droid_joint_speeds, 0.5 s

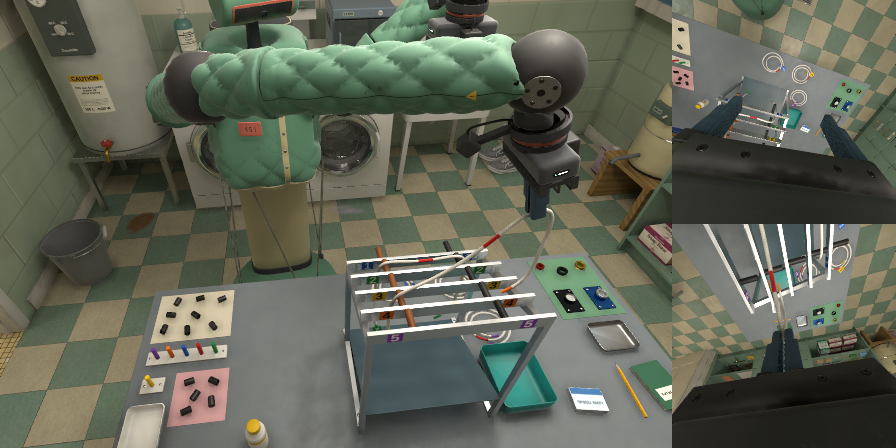R joints 117 -12 -96 46 124 -84 -26, 839 371 1291, 3 30 -95, -100 9 0, 4. L joints 0 132 26 117 137 -89 37, 530 363 1341, 0 0 -100, 0 100 0, 110. Torso joints 610. Camera 1219 0 1663, -73 15 -67, 20 98 0

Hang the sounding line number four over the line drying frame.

[-0.07, 0.14, -0.06, 0.30, -0.05, 0.17, 0.08, 1.00, 0.00, 0.00, 0.00, 0.00, 0.00, 0.00, 0.00, 0.00, 0.000]
